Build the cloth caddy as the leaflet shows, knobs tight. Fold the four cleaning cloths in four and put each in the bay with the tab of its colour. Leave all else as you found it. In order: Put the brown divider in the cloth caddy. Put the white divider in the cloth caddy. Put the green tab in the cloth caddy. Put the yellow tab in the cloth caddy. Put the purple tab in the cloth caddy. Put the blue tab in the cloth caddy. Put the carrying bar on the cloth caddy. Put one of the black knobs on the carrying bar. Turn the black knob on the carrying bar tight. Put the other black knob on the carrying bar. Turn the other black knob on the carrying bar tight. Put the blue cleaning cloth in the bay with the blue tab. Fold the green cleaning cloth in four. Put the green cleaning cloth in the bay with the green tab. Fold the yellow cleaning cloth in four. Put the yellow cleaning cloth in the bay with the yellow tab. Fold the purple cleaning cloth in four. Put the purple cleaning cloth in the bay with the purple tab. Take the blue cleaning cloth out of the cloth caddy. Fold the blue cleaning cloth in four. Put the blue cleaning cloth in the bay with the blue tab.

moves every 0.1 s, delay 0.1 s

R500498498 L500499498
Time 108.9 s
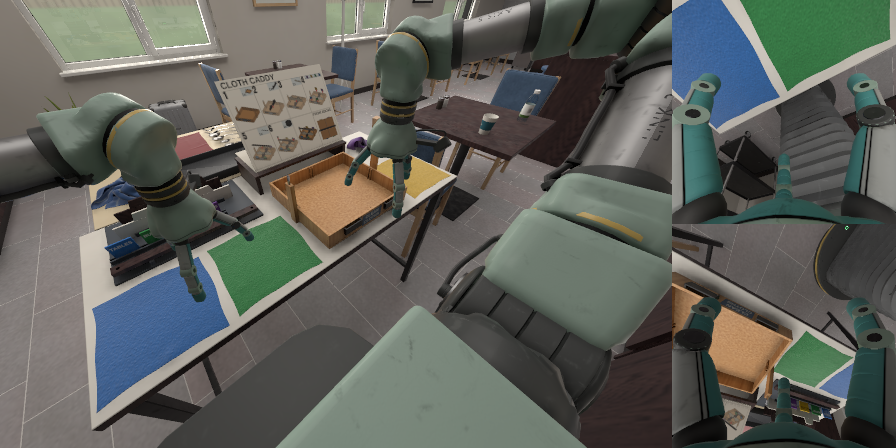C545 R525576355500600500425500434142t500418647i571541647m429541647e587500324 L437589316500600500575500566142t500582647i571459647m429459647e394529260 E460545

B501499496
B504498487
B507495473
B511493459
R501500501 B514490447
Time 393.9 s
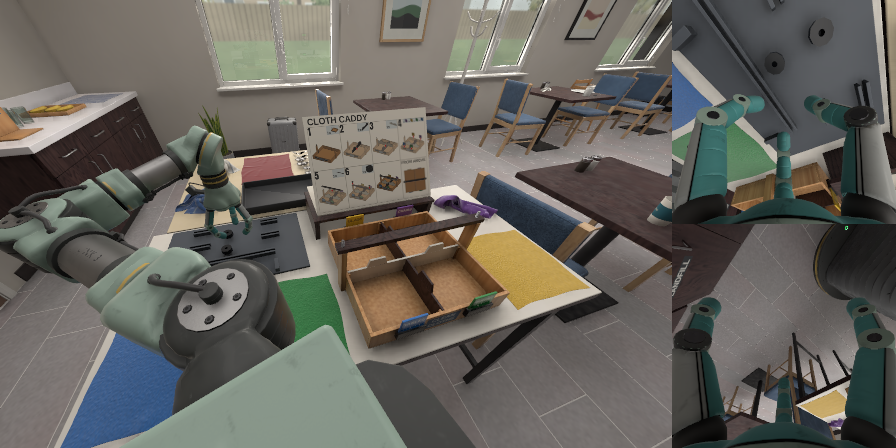C540 R621575181500600500447500585142t500418647i571541647m429541647e581501125 L426610372501600500472500596053t500535647i529483647m471482647e393560311 E558540

L475525497
L485521498
L491516498
hold
hold
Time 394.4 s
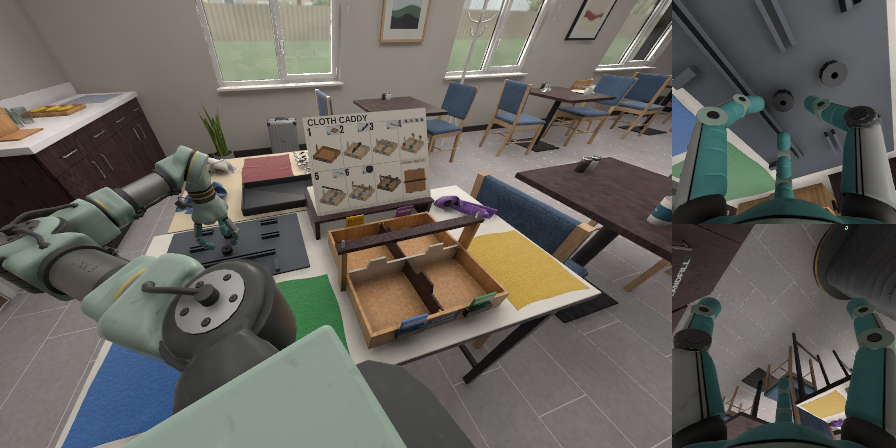C540 R622576181500600500447500585142t500418647i571541647m429541647e581501125 L416620372500600500472500596053t500535647i529483647m471482647e392565306 E558540

L499501499
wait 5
L500498499
hold
hold
L501500499t500499500m500501500
L501502499500501500500i499501500m501501500
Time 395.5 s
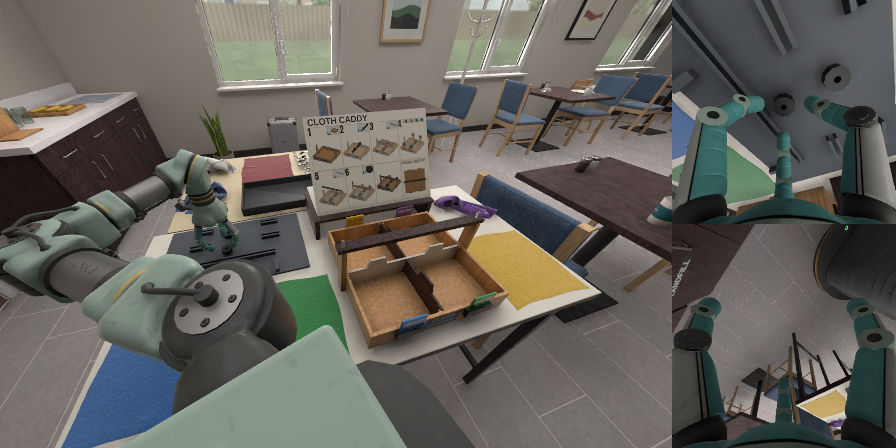C540 R622576181500600500447500585142t500418647i571541647m429541647e581501125 L416621372500600500472500596053t500535647i529483647m471482647e392565306 E558540

L501506499500503500500t500495499i494504499m505504499
L500509498500504500500t500498500i498501500m502501500
L500512498500505500500t500495499i494503498m506503498
L500513498500505500500t500500501i499500500m501500500e501510499
L500513499t500499500i501500500m500500501
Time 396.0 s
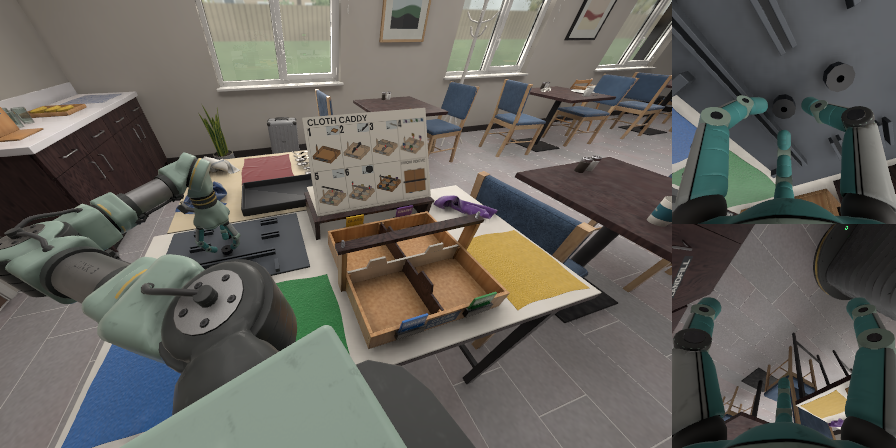C540 R622576181500600500447500585142t500418647i571541647m429541647e581501125 L416624371500600500476500597042t500530646i525486646m475485646e392566306 E558540

L500512499i501500501m499500501
L500510499500501500500i501500501
L500508499
hold
hold
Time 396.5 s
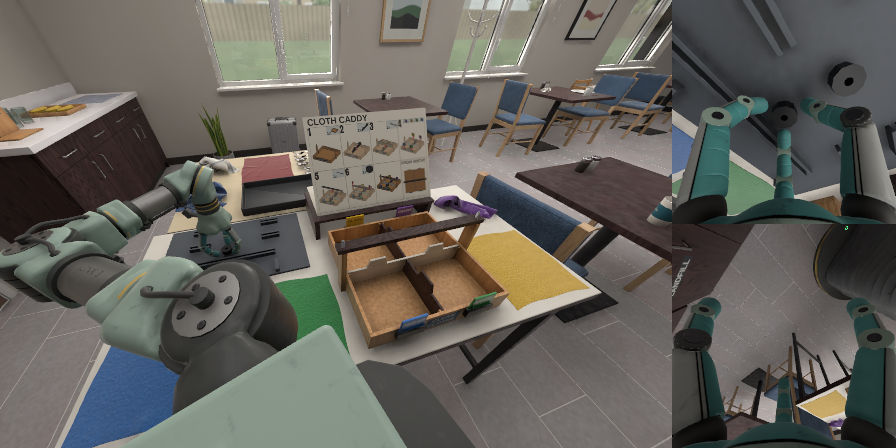C540 R622576181500600500447500585142t500418647i571541647m429541647e581501125 L417629371500600500479500598044t500530646i526485647m474485647e392569306 E558540

hold
hold
Lt500496500i495502499m504502500
hold
Lt500495500i496502500m504502500
Lt500496499i494504498m506503498
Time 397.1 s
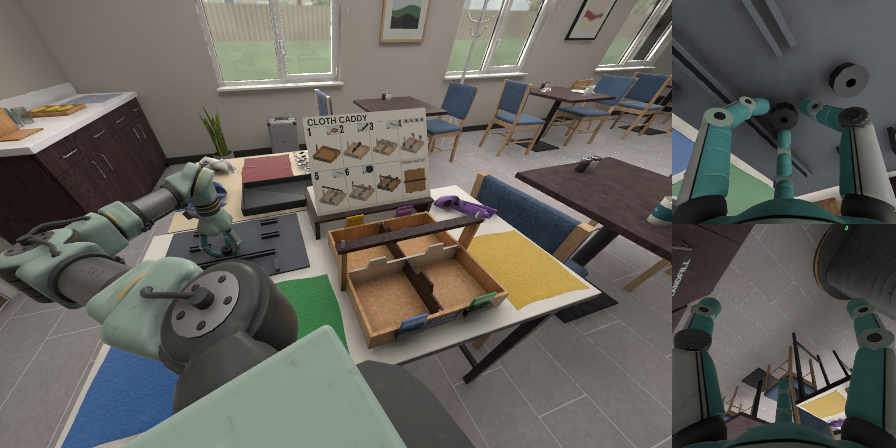C540 R622576181500600500447500585142t500418647i571541647m429541647e581501125 L417629371500600500479500598036t500526646i522487646m477487647e392569306 E558540

Lt500499500i500501500m501501500
hold
Lt500497501i498501501m502501501
Lt500496500m504502500
Lt500495500i496502500m504502500
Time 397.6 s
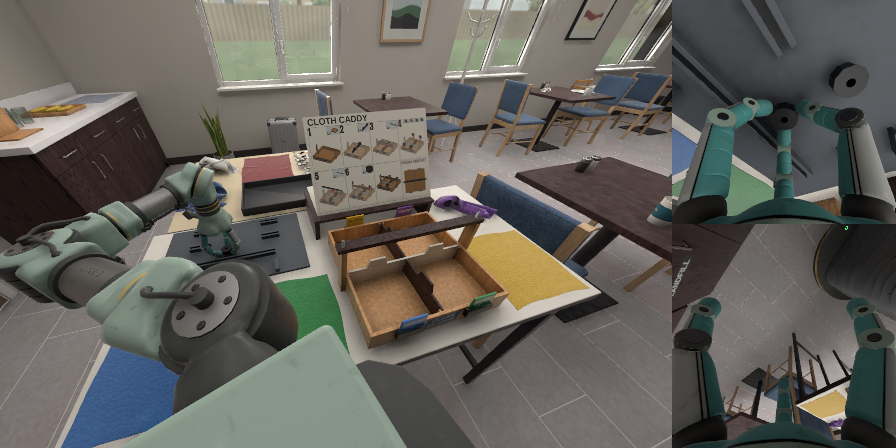C540 R622576181500600500447500585142t500418647i571541647m429541647e581501125 L417629371500600500479500598030t500523647i520489647m480489647e392569306 E558540

Lt500494497i492505496m508505496
Lt500487494i483510491m517510491
Lt500483491i477513486m523513486
hold
Lt500483492i477513486
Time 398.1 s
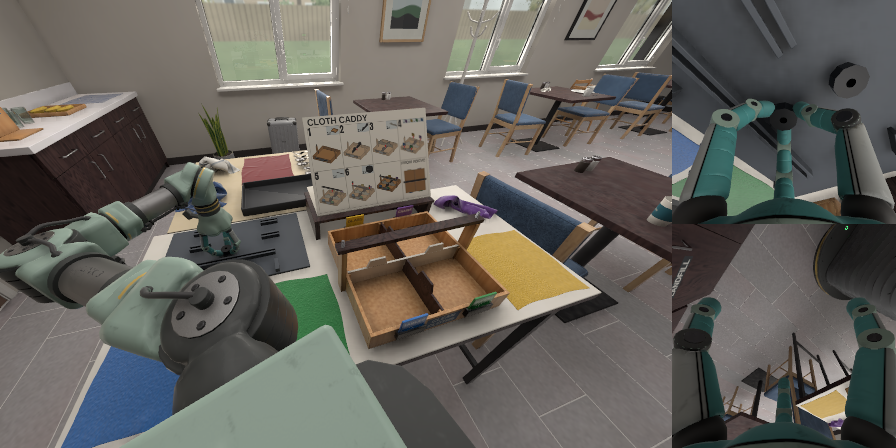C540 R622576181500600500447500585142t500418647i571541647m429541647e581501125 L417629371500600500479500598024t500520646i518490646m483490646e392569306 E558540

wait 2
L499498499
L499496499
L499493499
L500489499
L500486499
L500485499
L500485499
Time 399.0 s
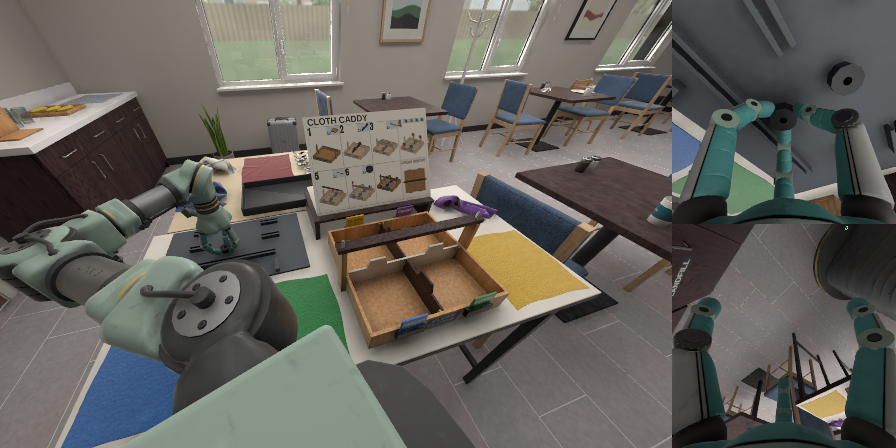C540 R622576181500600500447500585142t500418647i571541647m429541647e581501125 L417626371500600500479500598024t500520646i518490646m483490646e392567306 E558540

L500486499
L500488499
L500491499
L499494499
L499496499
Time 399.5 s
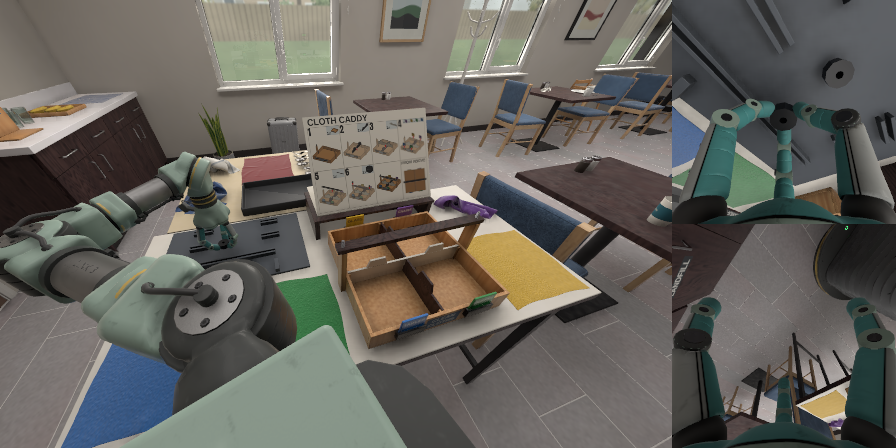C540 R622576181500600500447500585142t500418647i571541647m429541647e581501125 L417622371500600500479500598024t500520646i518490646m483490646e392565306 E558540

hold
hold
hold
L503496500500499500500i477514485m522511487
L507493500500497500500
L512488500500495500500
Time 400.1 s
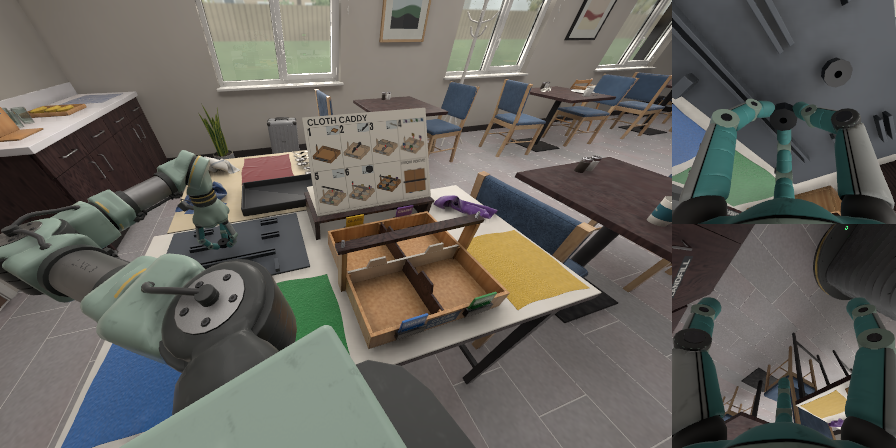C540 R621576181500600500447500585142t500418647i571541647m429541647e581501125 L417621371500600500479500598024t500520646i518490646m483490646e392564306 E558540

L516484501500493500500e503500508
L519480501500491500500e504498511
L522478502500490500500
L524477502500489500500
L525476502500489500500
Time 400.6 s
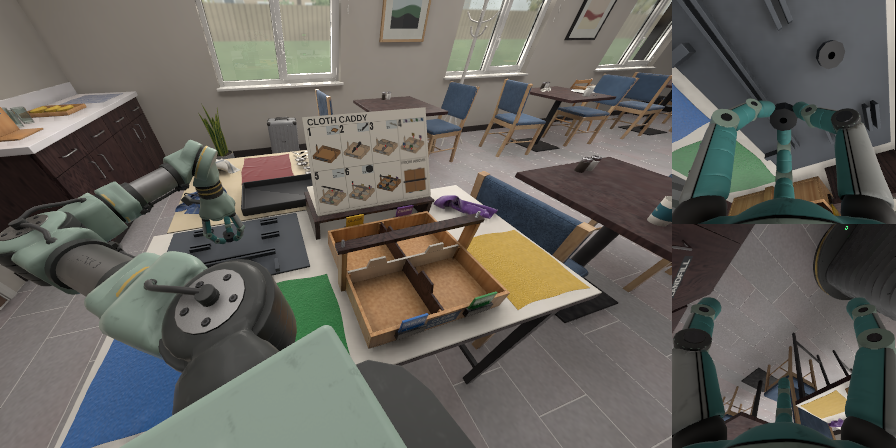C540 R621575181500600500447500585142t500418647i571541647m429541647e581501125 L423615372500600500469500595024t500520646i518490646m483490646e393563309 E558540

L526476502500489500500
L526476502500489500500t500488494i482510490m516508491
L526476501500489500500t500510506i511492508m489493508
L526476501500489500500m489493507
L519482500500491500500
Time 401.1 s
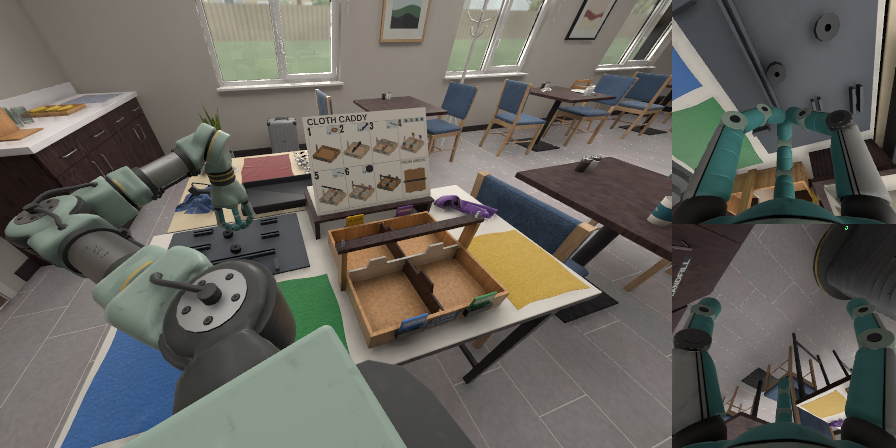C540 R622575181500600500447500585142t500418647i571541647m429541647e581501125 L434606373500600500454500589013t500516645i512493645m488493645e396559316 E558540

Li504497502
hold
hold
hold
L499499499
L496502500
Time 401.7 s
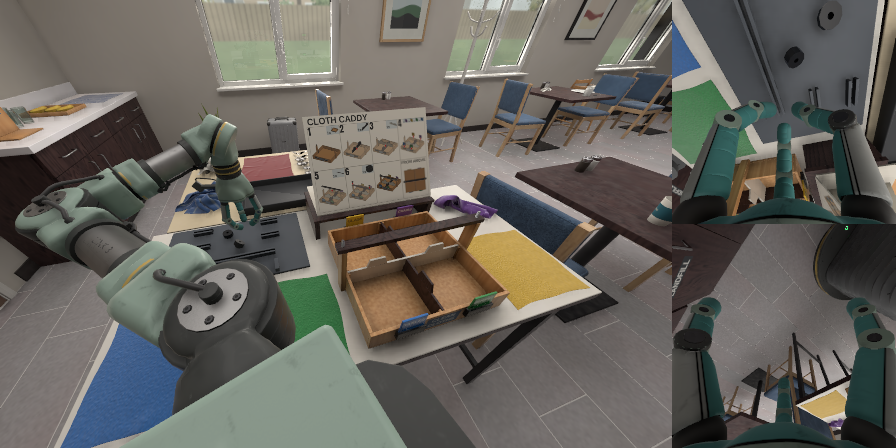C540 R621575180500600500447500585142t500418647i571541647m429541647e581501125 L437603373500600500450500586021t500519647i516491647m484491646e397559318 E558540

L493505500
L487511501
L481515502
L475520504
L471523505
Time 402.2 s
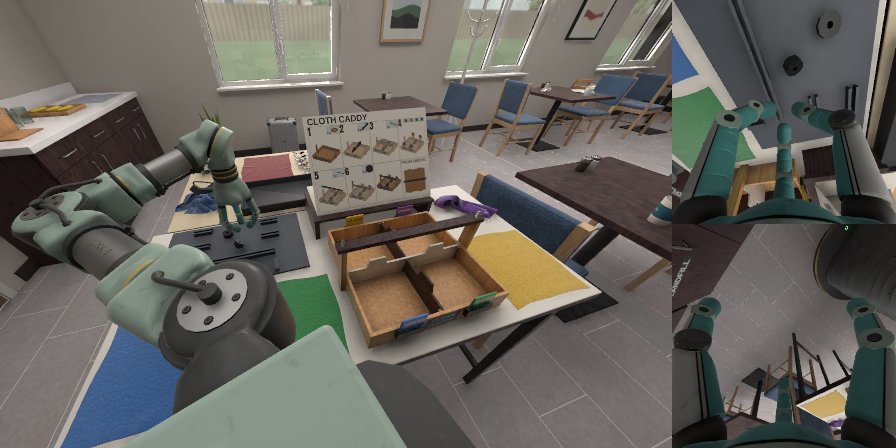C540 R621575180500600500447500585142t500418647i571541647m429541647e581501125 L432607374500600500450500587021t500519647i516491647m484491646e395560316 E558540

L470526505
L470526505
L473525504e497513491
L478522503e498515492
L486519501e499514494
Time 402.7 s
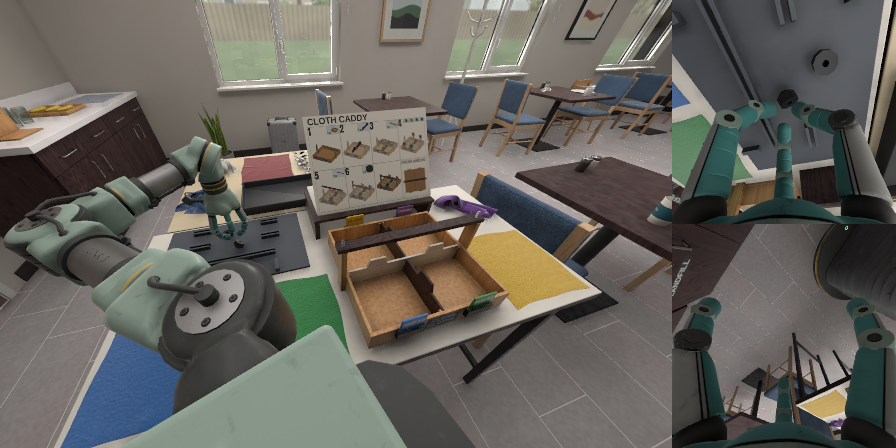C540 R622575181500600500447500585142t500418647i571541647m429541647e581501125 L422617377500600500450500587021t500519647i516491647m484491646e394564313 E558540

L492515500
L497511499
L498507499
L499505499
L499504499
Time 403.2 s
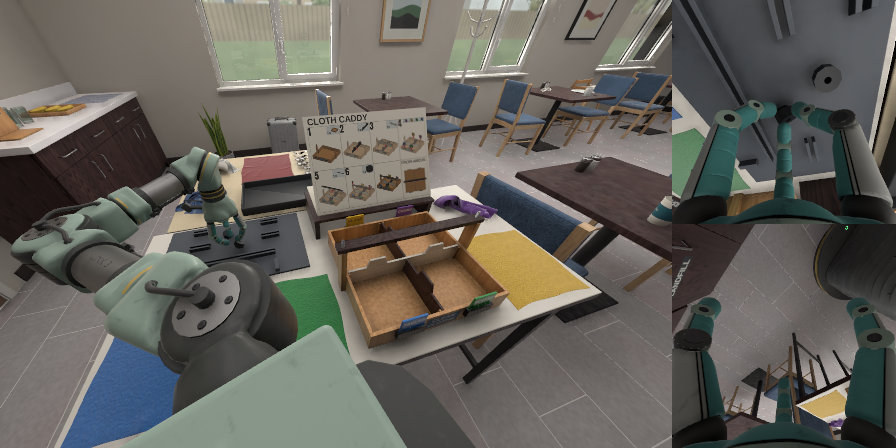C540 R622575181500600500447500585142t500418647i571541647m429541647e581501125 L420622377500600500450500587021t500519647i516491647m484491646e394567312 E558540

L500504499
L500504499
L500503499
hold
L499500499
